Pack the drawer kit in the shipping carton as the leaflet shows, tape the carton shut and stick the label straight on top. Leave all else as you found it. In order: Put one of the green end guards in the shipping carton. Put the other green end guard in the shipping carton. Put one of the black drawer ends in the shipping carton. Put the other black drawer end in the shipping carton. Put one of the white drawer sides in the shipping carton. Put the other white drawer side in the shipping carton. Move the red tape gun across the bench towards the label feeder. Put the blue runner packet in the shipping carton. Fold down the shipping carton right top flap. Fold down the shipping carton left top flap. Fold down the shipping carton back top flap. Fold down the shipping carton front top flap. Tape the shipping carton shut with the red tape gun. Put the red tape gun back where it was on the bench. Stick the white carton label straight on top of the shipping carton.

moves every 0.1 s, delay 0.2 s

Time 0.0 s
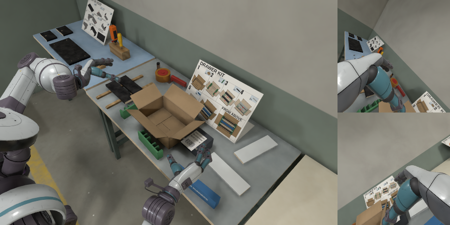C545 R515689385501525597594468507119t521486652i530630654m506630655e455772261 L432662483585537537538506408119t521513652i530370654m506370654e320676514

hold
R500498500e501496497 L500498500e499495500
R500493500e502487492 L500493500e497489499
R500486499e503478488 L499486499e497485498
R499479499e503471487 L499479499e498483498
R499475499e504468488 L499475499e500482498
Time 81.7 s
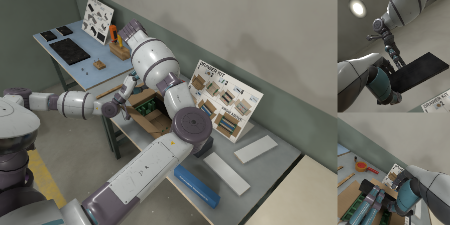C545 R485659482501600500576499565046t521525653i530591654m506591654e513634364 L474676490579500561499600501068t521487653i530399654m506398654e316690462

R501522500501501501500t500510500i500490500m500490500e503512497
R500513500t500510500i500489500m500489500e501505499
Rt500510500i500489500m500489500e501501499
Rt500509500i500490500m500490500
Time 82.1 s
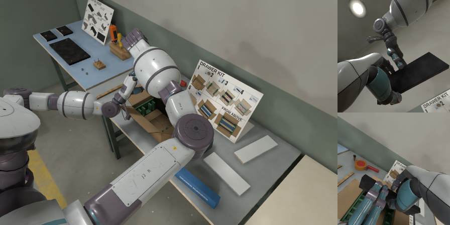C545 R485668482499600502578500563027t521535653i530582655m506582654e515640363 L474676490579500561499600501068t521487653i530399654m506398654e316689462

Rt501506498i499495498m500498499 Lt504467495
Rt502518493i499489495m500496497
Rt504530487i499482492m501492495
Rt504531487i500480492m501490496
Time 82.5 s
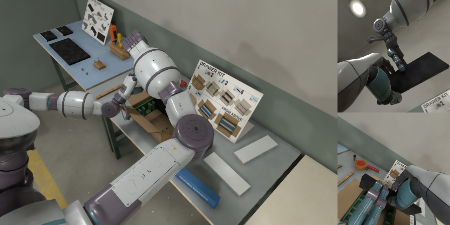C545 R485669482499600502578499563013t521541653i530574654m506574654e515640363 L474676490579500561499600501068t522487653i530399654m506398654e316689462

Rm501490496
Rt504531487i499478492m500489496
Ri498478491m500489495
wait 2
R500500500t504530488i501480492m501490496
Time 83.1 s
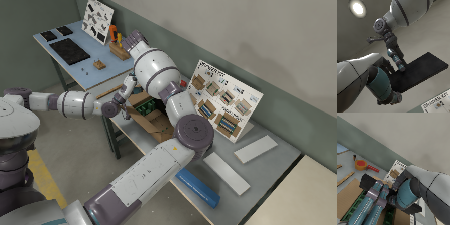C545 R485669482499600502578499563010t521543652i529573654m506574654e515640363 L474676490579500561499600501068t522487653i530399654m506398654e316689462

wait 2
Rt503528489i499481493m500491496 Lt501483498i500510499m500505499
Lt501500500i500501500m500501500
Lt500501500i500499500m500499500
Rt503527489i500482492
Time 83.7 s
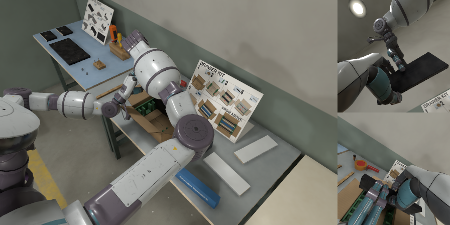C545 R485669482499600502578499563010t521543652i530573654m506574654e515640363 L474676490579500561499600501068t522487653i530399654m506398654e316689462

Rt503526490i500482493 Lt500499500i500499500m500498500
Ri500483493m501492496 Lt500499500i500499500
Lt500504500i500495500m500495500
Lt500508500i500492500m500492500
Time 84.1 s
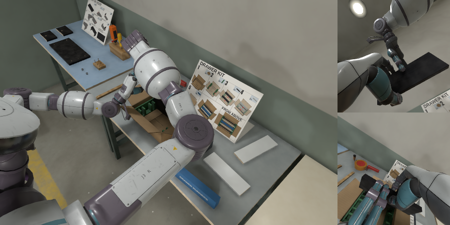C545 R485669482499600502578499563010t521543652i530573654m505574654e515640363 L474676490579500561499600501073t522490653i530397654m506397654e316689462

Lt499507500i500494500m500494500
Lt499502500m500498500
hold
Lt500498500
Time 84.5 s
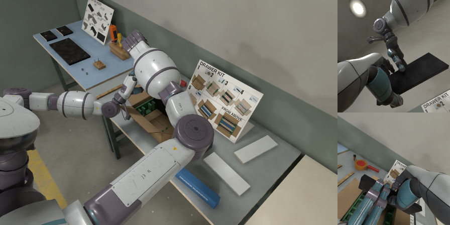C545 R485669482499600502578499563010t521543652i530573654m506574654e515640363 L474676490579500561499600501086t522496653i530390655m506390654e316689462

L493500500
L479500502
R497505498 L466499510
R492514494499500499500 L458498521500500501500
R487527489497499498500 L463488526497500504500
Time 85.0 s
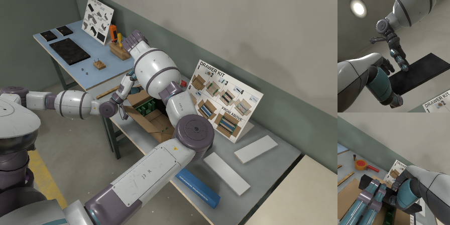C545 R485669482499600502578500563010t521543652i530573654m506574654e515640363 L469676491579500561499600501085t522495653i530390655m506390654e313687462

R484537486497499497500e501515499 L476473522493500509500
R482543484497498497500t503527489i499482492m500491496e501517498 L488467514489500513500
R482544483496498496500 L494476510488501515500t500499500
R482543483496498496500 L495489511488501516500t500499500
